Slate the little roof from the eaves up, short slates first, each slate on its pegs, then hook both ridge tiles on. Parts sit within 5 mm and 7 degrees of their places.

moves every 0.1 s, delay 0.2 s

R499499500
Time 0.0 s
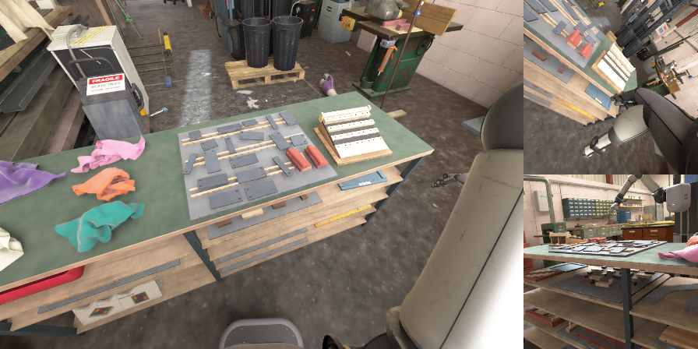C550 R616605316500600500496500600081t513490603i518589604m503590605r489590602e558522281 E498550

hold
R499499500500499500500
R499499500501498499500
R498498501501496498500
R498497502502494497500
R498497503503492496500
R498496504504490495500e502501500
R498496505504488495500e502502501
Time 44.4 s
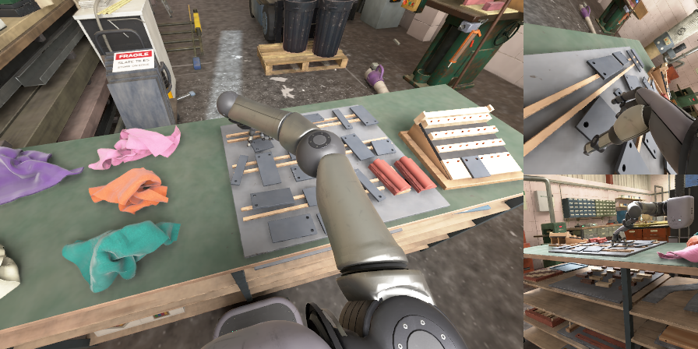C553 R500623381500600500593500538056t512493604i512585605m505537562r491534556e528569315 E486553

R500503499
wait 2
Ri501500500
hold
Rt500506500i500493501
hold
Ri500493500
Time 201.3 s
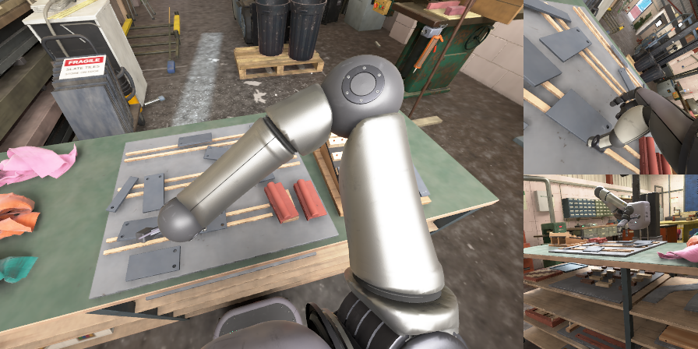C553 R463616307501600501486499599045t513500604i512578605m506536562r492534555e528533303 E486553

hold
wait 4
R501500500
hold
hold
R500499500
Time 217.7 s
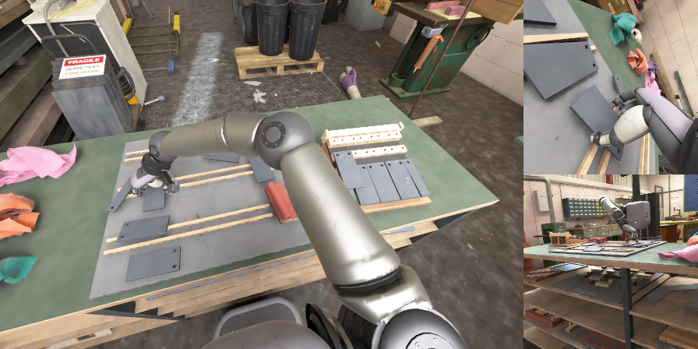C553 R422624328496599512403499477035t513506605i513571605m506537554r492534549e509553307 E486553

R549481503
R560481503499501499500e557478504
R569482504499501499500r500501500
R575483504499502499500
R579484504
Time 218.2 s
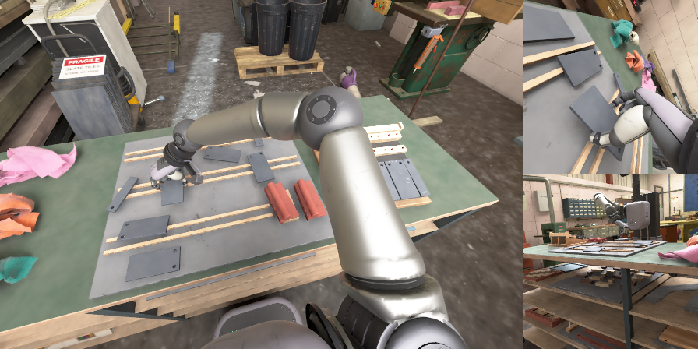C553 R442616330497599511402499478036t513506605i512571605m506538552r492535547e530543309 E486553

R580485504499501499500
R580486504498501499500
R581487505
R581488505
R581488505499501499500
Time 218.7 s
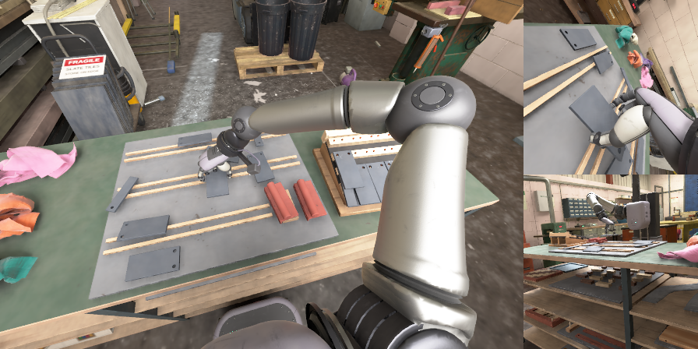C553 R472610332497599510402499480036t513506605i512571605m506538552r492536547e554539305 E486553

R581489505
R580489505499501499500e558523464
R581489505499501499500
R581490505
R582490506499501499500
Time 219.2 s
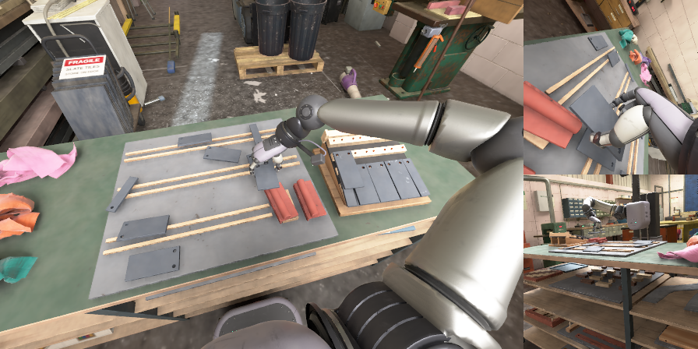C553 R506605334497600509402499481036t513506605i512571605m506538552r492536547e581544292 E486553

R581491506498501499500
R582492506
R582493506498501498500
R582494507
R582495507499502498500
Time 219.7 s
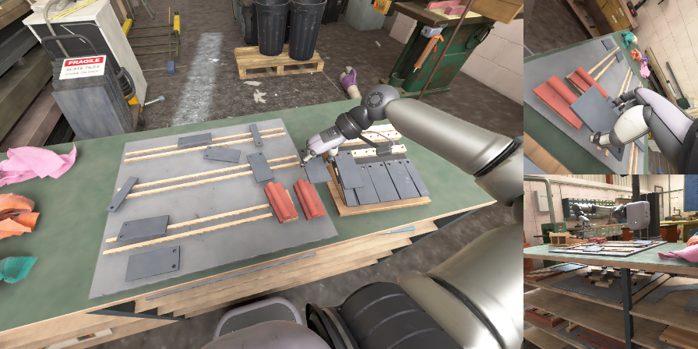C553 R539602337497600508402499483036t513506605i512571605m506538552r492536547e598558277 E486553

R578498507498502499500
R570502507498502499500
R556507507
R539511506499501498500
R523511505
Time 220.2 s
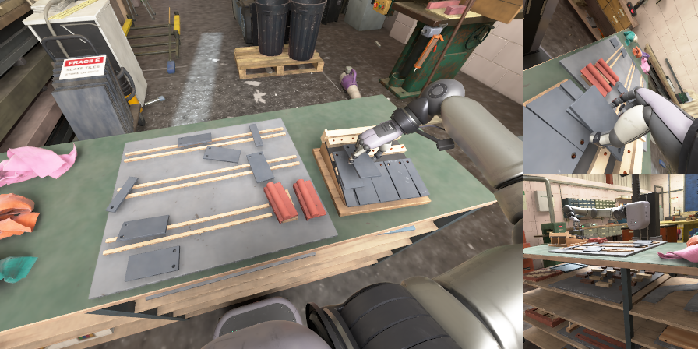C553 R571601340498600506401499485036t513506605i512571605m506538552r492536547e602567271 E486553

hold
hold
R500500500
hold
hold
hold
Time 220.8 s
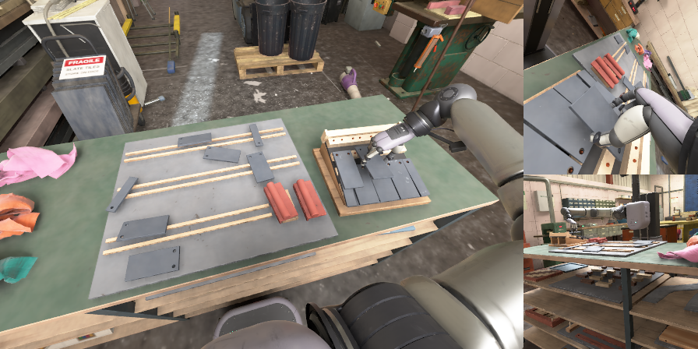C553 R579605341499600505401500486036t513506605i512571605m506538552r492536547e601566272 E486553

hold
R498498500
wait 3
R498501499504500501500
R498503499508499502500
R498506499508499502500
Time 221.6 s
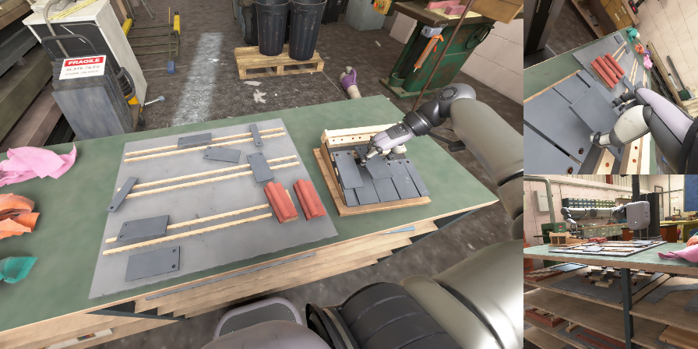C553 R579605342499600505401500486036t513506605i512571605m506538552r492536547e601565272 E486553

R499508500506500501500
R499509501
R498508501501500500500
R498507501
R498504501
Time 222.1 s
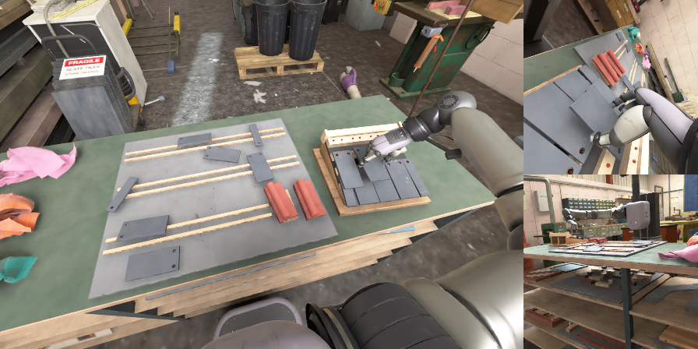C553 R578608342498599513401500485036t513506605i512571605m506538552r492536547e603571270 E486553

R498502500
Rt500518498
hold
hold
Rt500514499i502486499
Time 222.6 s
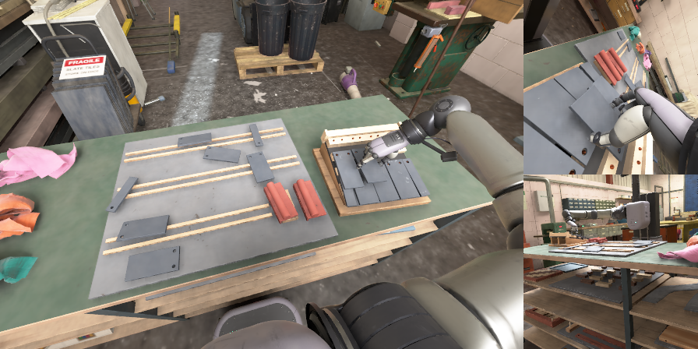C553 R578610342498599513401500485036t513506605i512571605m506538552r492536547e603570270 E486553

Rt500505500i500495500
Rt500499500i500501500
Rt500498500i499502500
Rt500497500i500503500
Rt500496500i500504500
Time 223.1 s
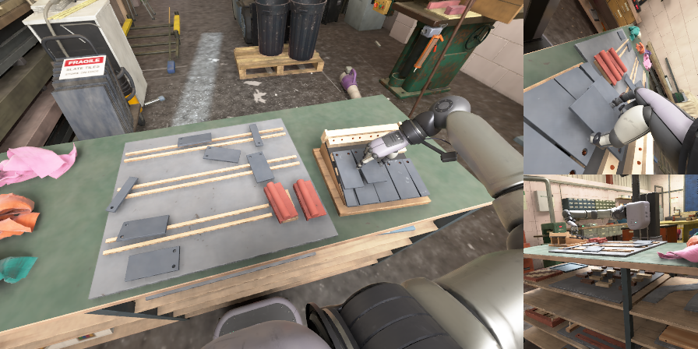C553 R578610342498599513401500485037t513505604i513572605m506538552r492536547e603571270 E486553

Rt500496500i500505500m500499504r500499504
R499500500m500498506r500498505
Rm500499506r500498506
Rm500500505r500499505
R499498499m500500504
